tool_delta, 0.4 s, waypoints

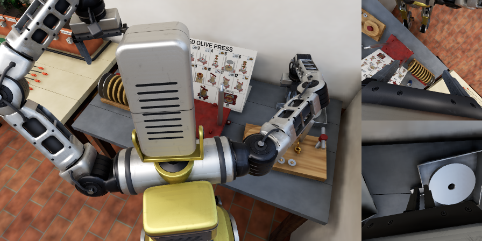R 430 935 791, 0 100 0, 97 0 -24, 12. L -237 429 543, 0 100 0, -100 0 -9, 110. Base. Camera 999, -8 81 59, 100 9 0

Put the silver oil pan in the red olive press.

R497500548500500501500 L500500500 B500500500
